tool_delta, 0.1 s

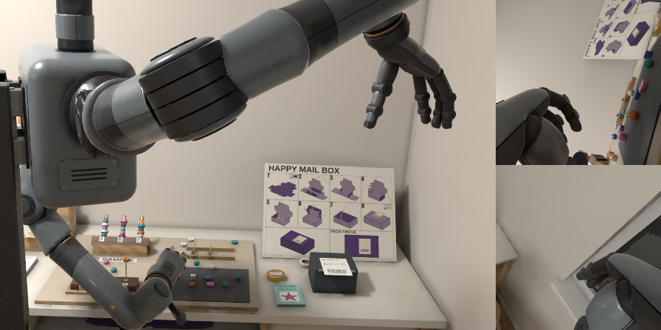R 252 176 893, 0 100 0, 92 0 40, 96, tips 17 -13 122, 29 106 123, 6 107 125, -18 107 121. L -177 703 1366, -30 52 80, -45 66 -60, 14, tips 17 -25 107, 26 -68 109, 6 -44 75, -13 -40 66. Base. Camera 782, 1 28 96, 100 -5 0

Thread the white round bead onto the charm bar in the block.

R500500500t500500500 L521489502486504489499t500499500i500501500m500499500r500500500 B500500500
